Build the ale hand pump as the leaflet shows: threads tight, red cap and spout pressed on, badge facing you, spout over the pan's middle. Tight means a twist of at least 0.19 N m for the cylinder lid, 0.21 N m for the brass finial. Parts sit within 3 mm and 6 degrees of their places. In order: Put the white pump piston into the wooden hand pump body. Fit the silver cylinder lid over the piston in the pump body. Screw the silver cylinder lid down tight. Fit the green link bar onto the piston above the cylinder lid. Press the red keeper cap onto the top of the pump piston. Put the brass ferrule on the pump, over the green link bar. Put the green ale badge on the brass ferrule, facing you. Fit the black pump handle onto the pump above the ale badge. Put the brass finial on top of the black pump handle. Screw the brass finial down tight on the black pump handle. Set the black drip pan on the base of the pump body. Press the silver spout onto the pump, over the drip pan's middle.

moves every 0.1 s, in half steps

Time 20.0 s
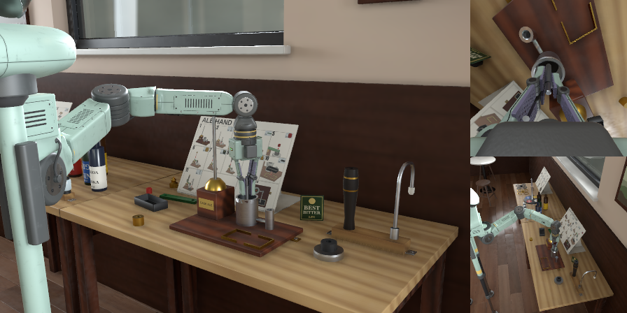C513 R506600584501600500407501464011e416536569

hold
R500500500500500500525
hold
hold
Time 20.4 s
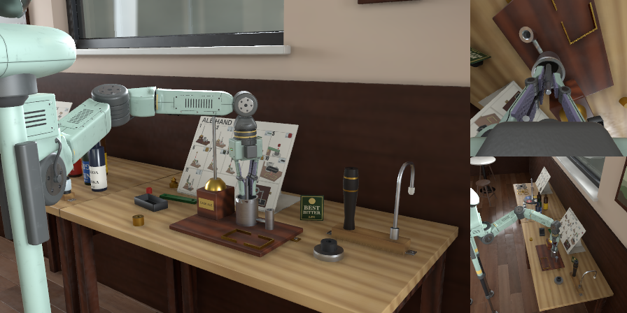C513 R506600584501600500407501464019e416536569

hold
hold
hold
hold
hold
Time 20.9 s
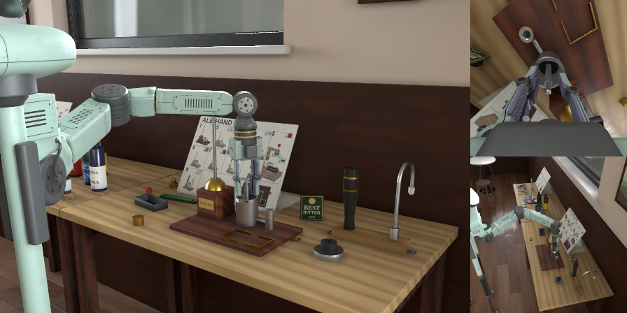C513 R506600584501600500407501464036e416536569

R500494500
R500486500
R500474500
R500466498
